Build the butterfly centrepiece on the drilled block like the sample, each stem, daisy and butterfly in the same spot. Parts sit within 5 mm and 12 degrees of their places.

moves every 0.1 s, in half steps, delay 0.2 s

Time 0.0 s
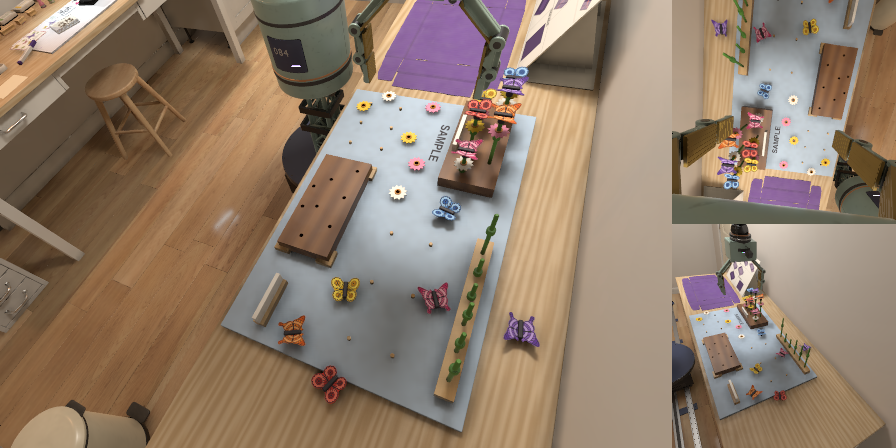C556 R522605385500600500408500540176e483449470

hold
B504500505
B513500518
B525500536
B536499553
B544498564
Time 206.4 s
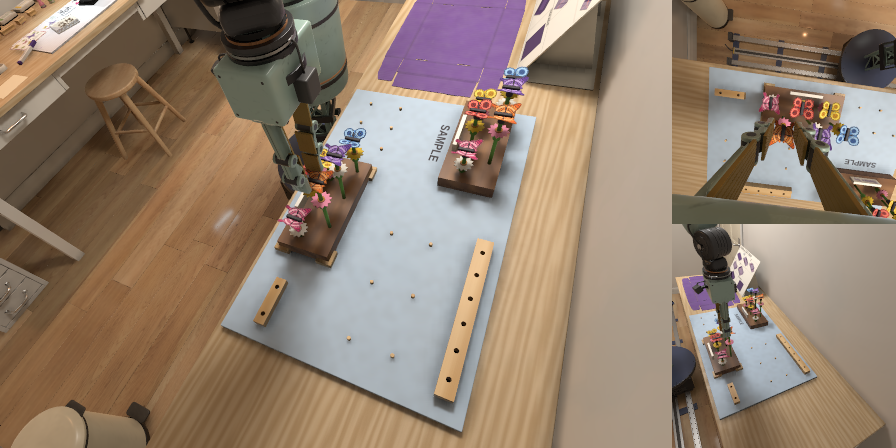C556 R470621358501600500540500592038e457456443

R500508500
R500508500
R500510500
R500510500
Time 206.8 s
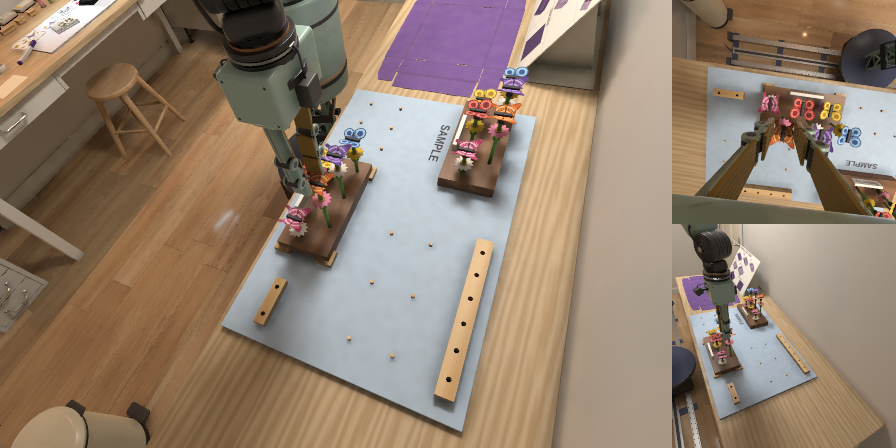C556 R470623357501600500540500592038e457457442

hold
R500504500
R500500500
hold
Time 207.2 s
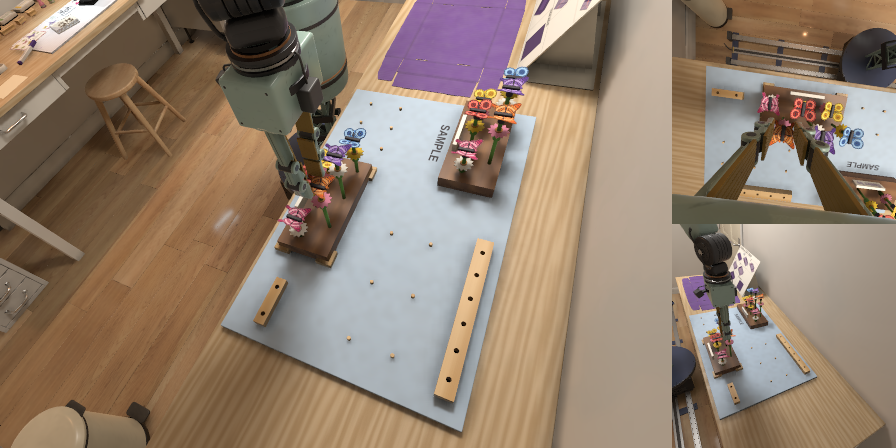C556 R470624358501600500540500592038e458457441

hold
hold
hold
hold
R500500500500500500515
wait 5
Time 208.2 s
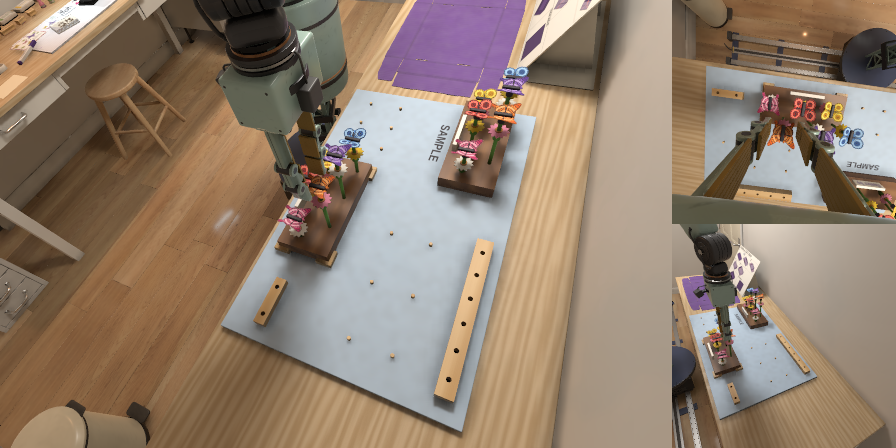C556 R470624358501600500540500592053e458457441

R500496500
R500482500
R500466500
R500446500
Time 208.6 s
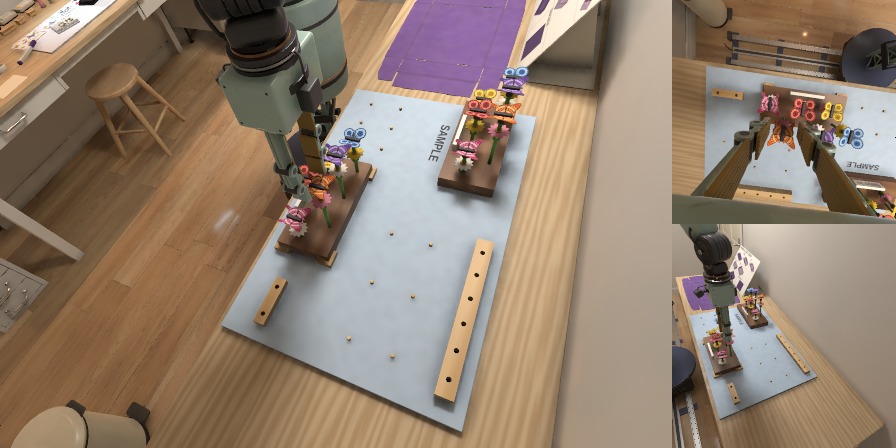C556 R470624358501600500540500592053e457457442

R505440515501500502526
R521452561
R539470606
R544478625
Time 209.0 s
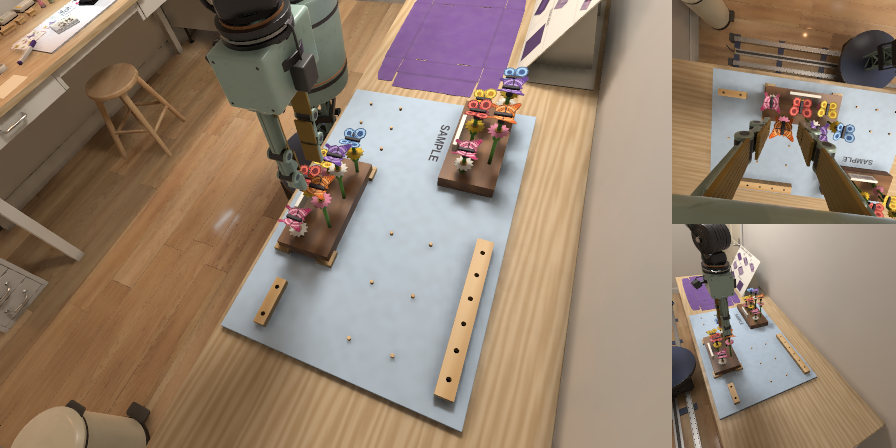C556 R470613360500600499540501592059e458450451

R544478625
R541480623
R543480622
R543480622
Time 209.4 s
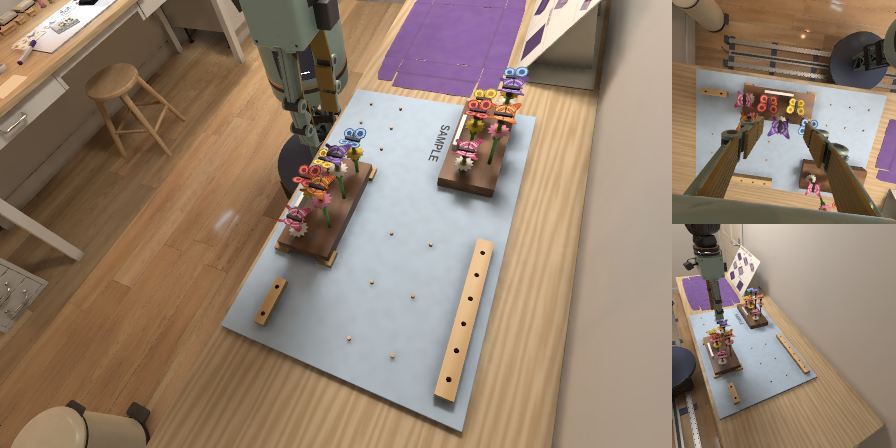C556 R479608385499600498540502592079e461439470

R539482615
R533488598
R527494576
R519498551
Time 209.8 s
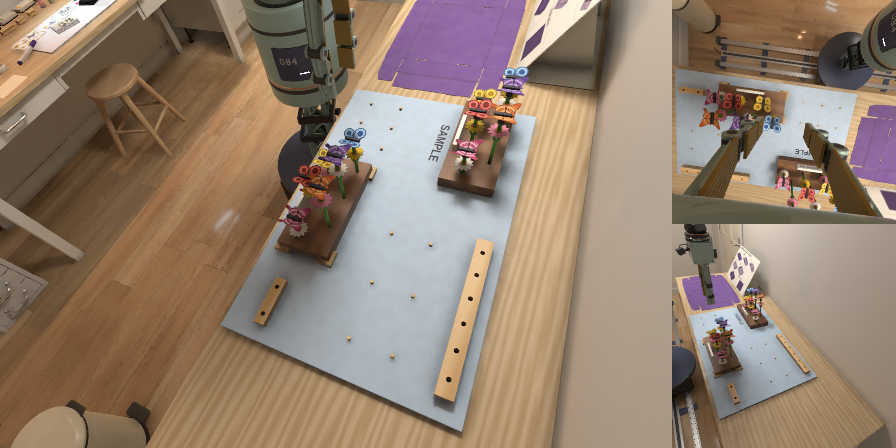C556 R487605407499600497540503592079e463433485

R511500530
hold
R501502502
hold
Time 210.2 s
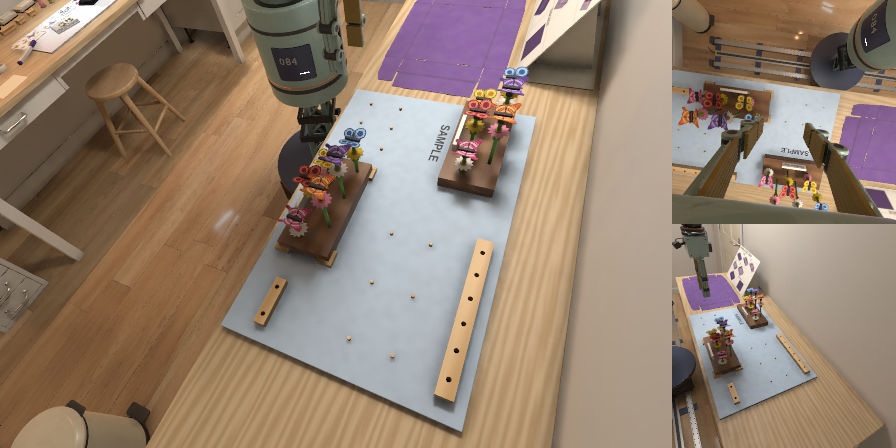C556 R491604419499600498540502592079e463431493

hold
hold
hold
hold
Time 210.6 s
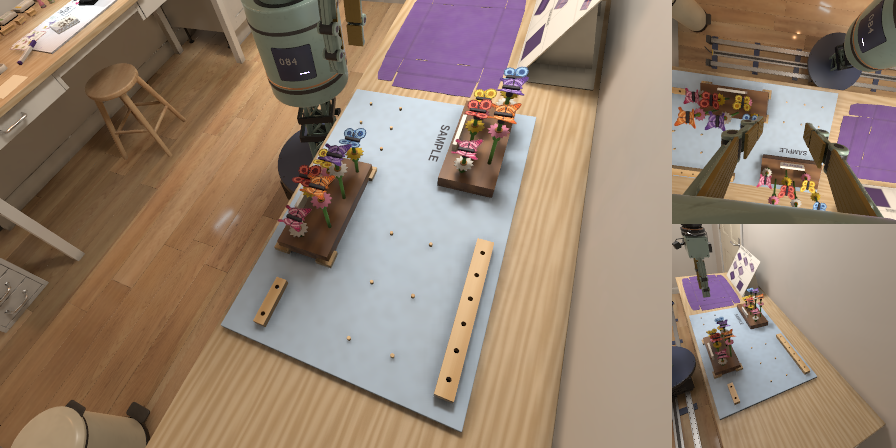C556 R491604419500600500540500592079e463431492

hold
hold
hold
hold
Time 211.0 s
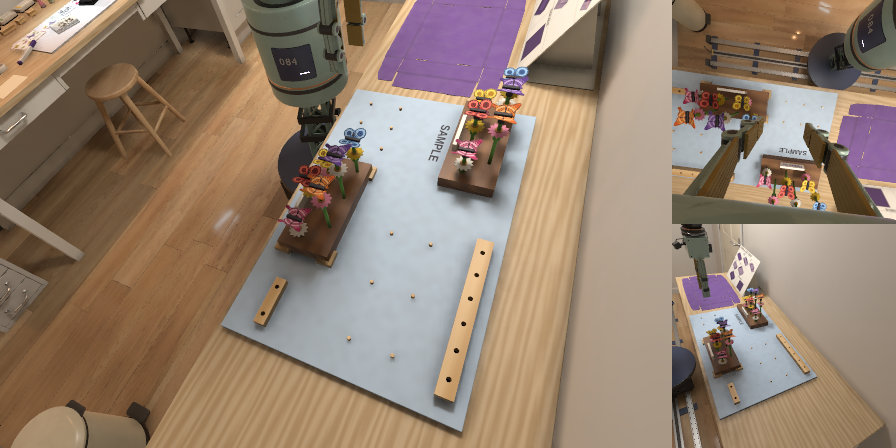C556 R491604419500600500540500592079e463431492

hold
hold
hold
hold
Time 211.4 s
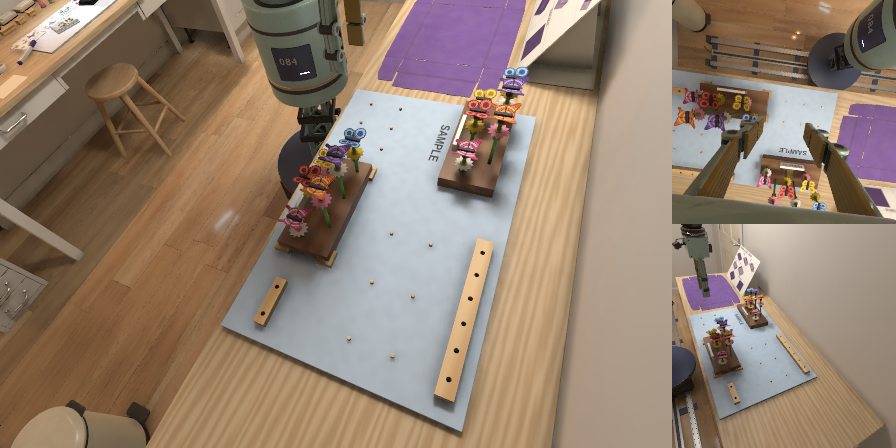C556 R491604419500600500540500592079e463431492

done
